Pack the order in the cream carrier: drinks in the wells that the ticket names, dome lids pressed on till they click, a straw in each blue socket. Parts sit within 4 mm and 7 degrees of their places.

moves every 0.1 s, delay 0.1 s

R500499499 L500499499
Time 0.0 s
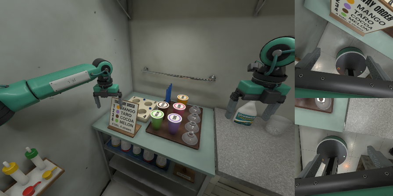C530 R586565331500600500600500492110e636498253 L450591381499600500600501493110e382549319 E504530

R500497499 L500497499
R500491498e499492503 L500491499e502492501
R500483498e499483503 L500483499e501484501
R499477498e499478503 L500476498e502479501
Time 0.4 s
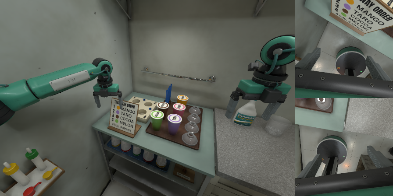C530 R586565331500600500600500492110e636498253 L450591381500600500600500493110e382548318 E504530

R499473498e498477502 L499473498e502478501
R500474499e498478502 L499474499e502478501
R500478500e499480503 L500478499e502480501
R500480499e499480503 L500480499e502481501
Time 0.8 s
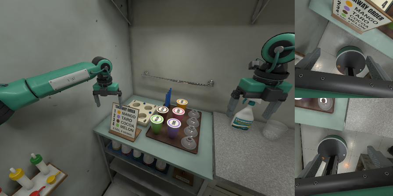C530 R586564331500600500600500492110e636498253 L450589381500600500600500493110e382548319 E504530

R500480499e499480503 L500481499e502481501
R499480499e499480503 L500480498e502481501
R499481499e499481504 L499481498e501482501
R500486498e500482504 L499485499e501484501
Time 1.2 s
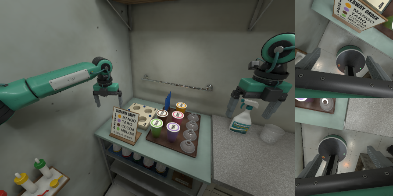C530 R586564331500600500600500492110e636498253 L450589381499600500600501493110e382548318 E504530

R500493498e500489504
hold
R500500499
hold
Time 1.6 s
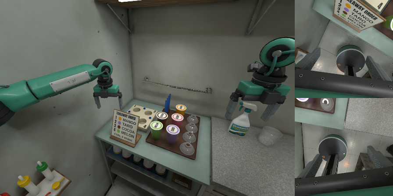C530 R586566331500600500600500492110e636499253 L450592381499600500600501493110e382549318 E504530

hold
B501500499
B505498492
B513494480
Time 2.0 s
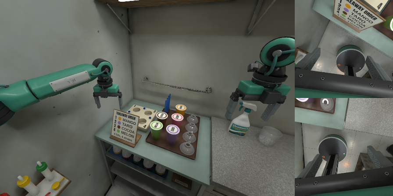C530 R586565331500600500600500492110e637499254 L450591381500600500600500493110e383549319 E504530

B522489466
B530485453
B536482442
B541479434
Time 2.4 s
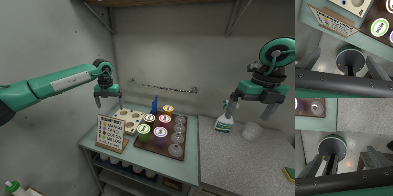C530 R586566332500600500600500492110e637499254 L450592382500600500600500493110e383549319 E505530

B543477430
B544476428
B543477429
B541479434
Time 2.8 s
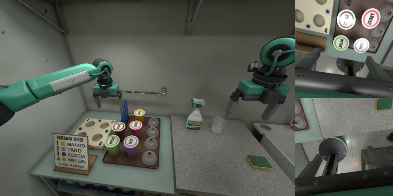C530 R586566331500600500600500492110e637499252 L450591381500600500600500493110e382549318 E504530

B536481442
B530484451
B523489463
B514494477
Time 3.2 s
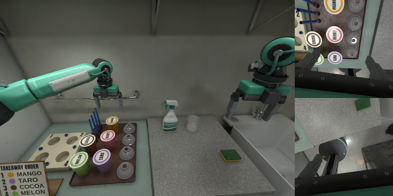C530 R586566330499600500600501492110e635499251 L449591380499600500600501493110e381548317 E504530

hold
hold
hold
hold
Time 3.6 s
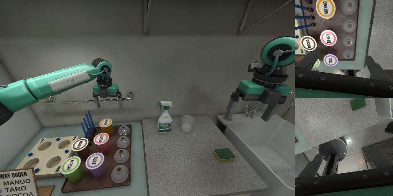C530 R586565331500600500600500492110e637498253 L450591381500600500600500493110e382549319 E504530

hold
hold
hold
hold
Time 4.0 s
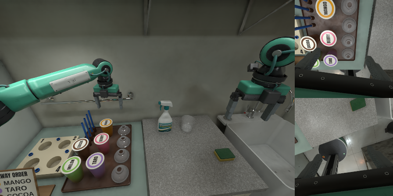C530 R586566331500600500600500492110e636498253 L450591381499600500600501493110e382549318 E504530

hold
E510503
E536512
R500500500 E569523
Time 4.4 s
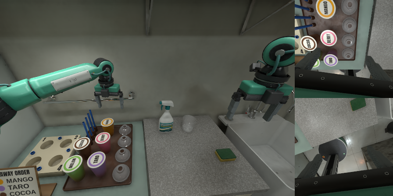C531 R591565327500600500599500487110e637498247 L457591383500600500599500488110e386548324 E507531

L500500499 E597532
E609535
E601533
E574524
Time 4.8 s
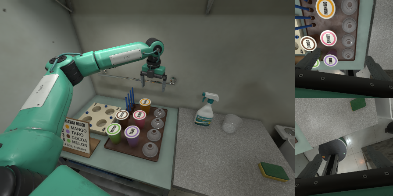C539 R623563282500600500585500447110e632495190 L525588389499600500585501448110e437546364 E532539

hold
hold
hold
hold
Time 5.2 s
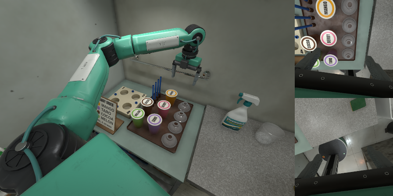C542 R630562265500600500577500436110e625494172 L548587384500600500577501436110e456545373 E540542

hold
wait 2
L499504505
L498510511500498500500
L498518518502493499500
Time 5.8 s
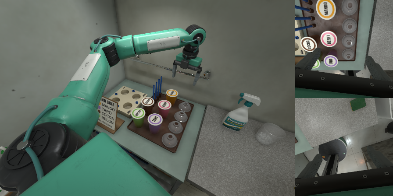C542 R630562265500600500576500436110e625494172 L548590387499600500578501437110e457546373 E540542

L498523523503489498500
L497527526503486497500
L497529526504484497500
L497530526505484497500
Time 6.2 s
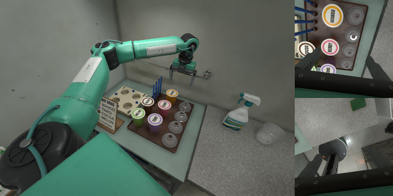C542 R630562265500600500576500436110e625494172 L547601398502600505589500454110e455551373 E540542

L497530525505484498500
L497530524505483498500
L498530523505483498500
L497532523505484499500
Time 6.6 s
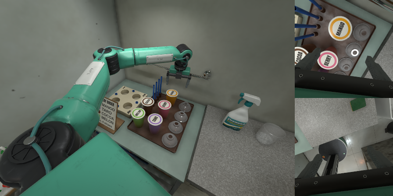C542 R630562265500600500576500436110e625494172 L546615409503599513598500478110e456557374 E540542

L497531522505484499500
L497530519505486499500
L498528516504489499500
L498521511503494500500
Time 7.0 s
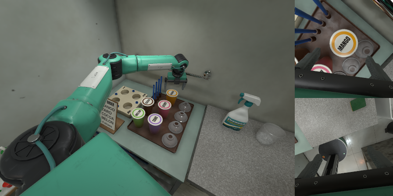C542 R630562264500600500576500436110e625494172 L545629418500598520600500499110e459563373 E540542

L498513506501498500500
L499505502
L500501499
hold
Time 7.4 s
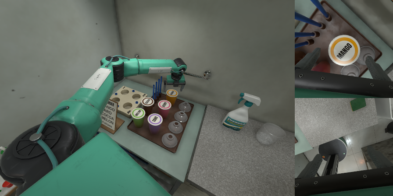C542 R630562264500600500576500436110e625494172 L545633420500598520600500501110e460565373 E540542

hold
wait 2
L499498499
hold
L499498498
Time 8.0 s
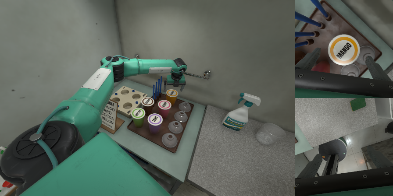C542 R630562264500600500576500436110e625494172 L545633420500598520600500501110e460565373 E540542

hold
hold
hold
L499506501
L500513503501499500500
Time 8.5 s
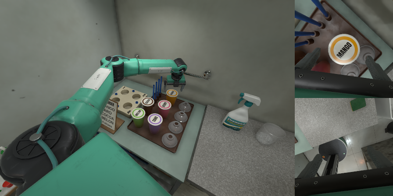C542 R630562264500600500576500436110e625494172 L545633420500598521600500501110e460565373 E540542

L500519503
L500521504
L499517504
L498512502
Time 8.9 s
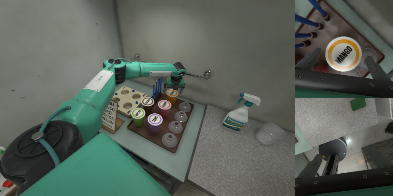C542 R630562264500600500576500436110e625494172 L545642422500598521600500501110e462569373 E540542

L499505500
L499501499
hold
L499499499500500500474
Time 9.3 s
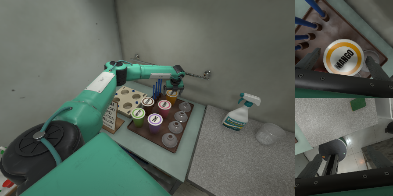C542 R630562264500600500576500436110e625494172 L545644422500598521600500501110e462570373 E540542

hold
hold
hold
hold
L499499499500500500495
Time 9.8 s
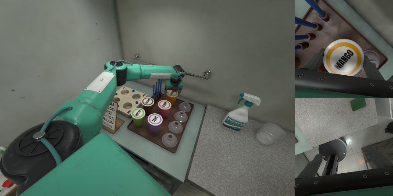C542 R630562264500600500576500436110e625494172 L545644422500598521600500501088e462570373 E540542

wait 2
L499490499
L498480499
L494465498e493482502
L488454494
L480450490
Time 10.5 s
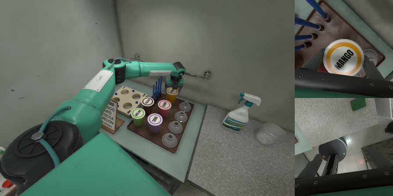C542 R630562264500600500576500436110e625494171 L543635421499598521600500501088e457563373 E540542

L474451487
L471454485
L469456482
L466463476
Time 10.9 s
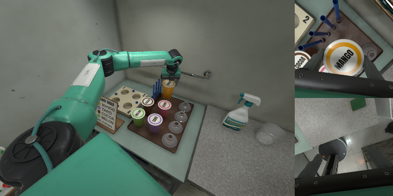C542 R630562264500600500576500436110e625494171 L532615416500598521600500501088e443555373 E540542

L462471471
L457480473
L453488479
L450495494
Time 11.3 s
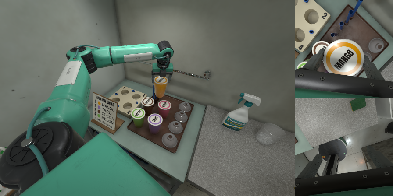C542 R630562264500600500576500436110e625494172 L515605405500598521600500501088e423553368 E540542

L449500509
L451504521e469502486
L455507528e476500488
L458509531
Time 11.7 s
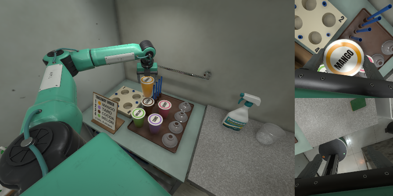C542 R630561265500600500576500436110e626494172 L494606411500598521600500501088e408554361 E540542

L460512532
L461513533
L462513533
L462514533
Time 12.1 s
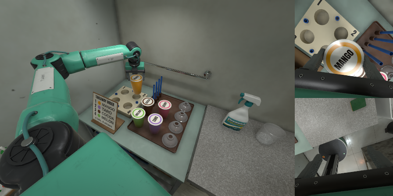C542 R630561265500600500576500436110e626494172 L476613426500598521600500501088e402557358 E540542

L462514533
L463514532
L464514531
L468513527
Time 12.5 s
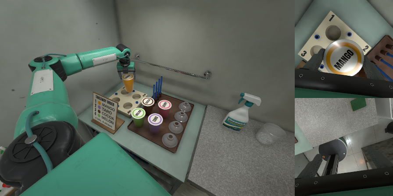C542 R630561265500600500576500436110e626494171 L460621441500598520600500501088e401559357 E540542

L475510521e507501505
L486509512e507500504
L495507504
L499503499
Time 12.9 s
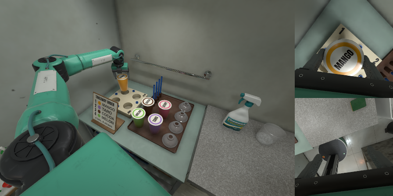C542 R630562264500600500576500436110e626494171 L450627449500598521600500501088e403560358 E540542

hold
hold
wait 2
L502496498
L502496497
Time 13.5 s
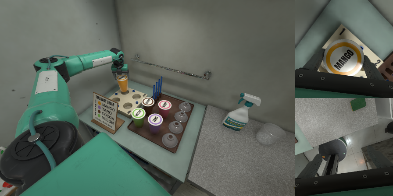C542 R630562265500600500576500436110e626494171 L450628449499598521600500501088e403560358 E540542

hold
hold
hold
L500503499
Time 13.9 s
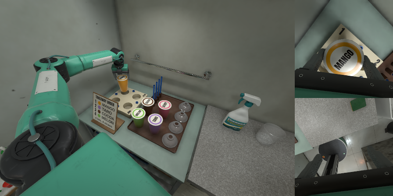C542 R630562265500600500576500436110e626494171 L450628449499598521600500501088e403560358 E540542

L501510500
L501519499
L501524499
L500523499
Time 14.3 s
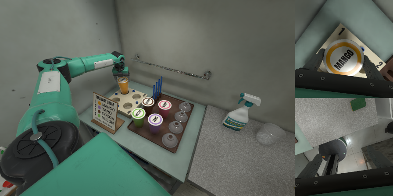C542 R630562265500600500576500436110e626494171 L450637449499598521600500501088e405562359 E540542

L500517498
L500511497
L500508498500500500516
L500503498
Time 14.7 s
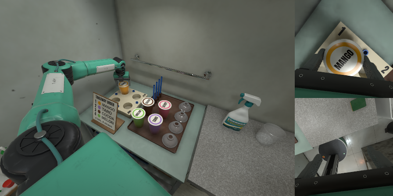C542 R630562264500600500576500436110e626494171 L450644449500598521600500501096e406564360 E540542

hold
hold
hold
hold
hold
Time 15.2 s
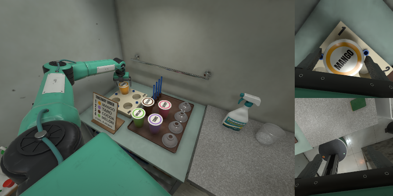C542 R630562265500600500576500436110e626494172 L450645450499598521600500501104e406565360 E540542

hold
L501490497
L501482495
L502477491500499500500
L506477486500498500500
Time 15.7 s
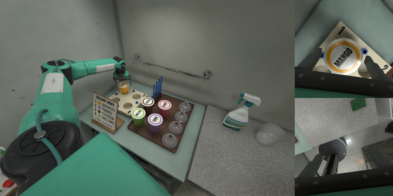C542 R630562265500600500576500436110e626494172 L451640448499598521600500501104e404563359 E540542

L515481478498496500500
L524486469496494500504
L530490463495493500500
L534493460495493499500e503495503
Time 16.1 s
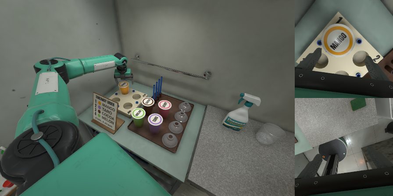C542 R630562265500600500576500436110e626494172 L459633438498599517600500509108e402561358 E540542

L536495459495493499500
L537495459496493499500
R500499498 L537496459496493499500
L537497460496494499500
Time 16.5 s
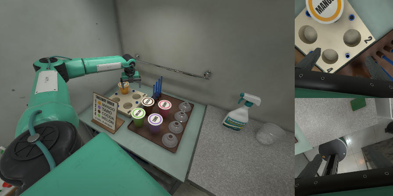C542 R630561265500600500576500436110e626494172 L475631421498599511598500520108e403560359 E540542

L538498461495494499500
L538498463495493499500
L536500467495493498500e521500511
L531502473496493498500e520498510
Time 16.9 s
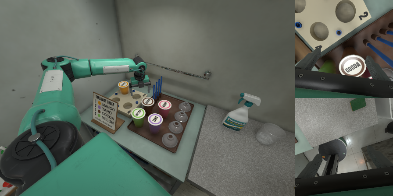C542 R630561265500600500576500436110e626494172 L491631405499600504596500530108e410560363 E540542

L522503482497495499500e515502507
L513505489e511503505
L505504495
L501500498
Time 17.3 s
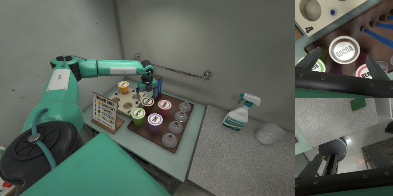C542 R630562265500600500576500436110e626494172 L500633398500600500594500535108e414561365 E540542

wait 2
L500499499
hold
L499500499
L499500500
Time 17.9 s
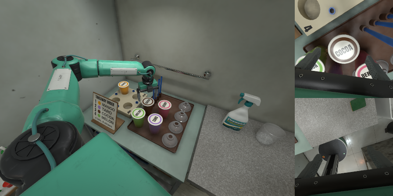C542 R630562265500600500576500436110e626494172 L500633398500600500594500535108e414561365 E540542

hold
hold
hold
L500506499
L500513498
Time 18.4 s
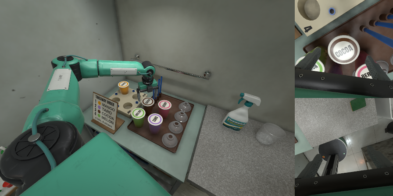C542 R630562265500600500576500436110e626494172 L500633398500600500594500535108e415561365 E540542

L500519498
L500521499
L500518499
L500512499
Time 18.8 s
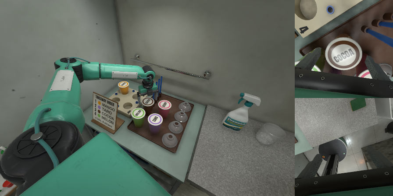C542 R630562265500600500576500436110e626494172 L500642398500600500594500535108e416564365 E540542

L499506499
hold
hold
L500498499500499500476
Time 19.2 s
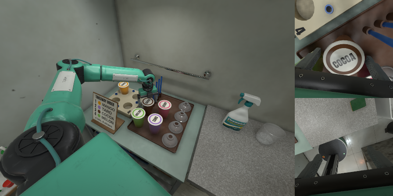C542 R630562265500600500576500436110e626494172 L500645398500600500594500535108e416565366 E540542

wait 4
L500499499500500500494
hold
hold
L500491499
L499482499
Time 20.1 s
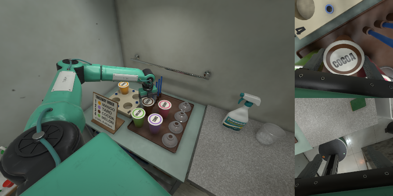C542 R630562265500600500576500436110e626494172 L500645398500600500593500536089e416564366 E540542

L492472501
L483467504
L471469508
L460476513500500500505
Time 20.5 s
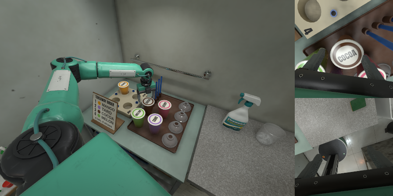C542 R630562265500600500576500436110e625494172 L495633400500600500593500536089e409561362 E540542

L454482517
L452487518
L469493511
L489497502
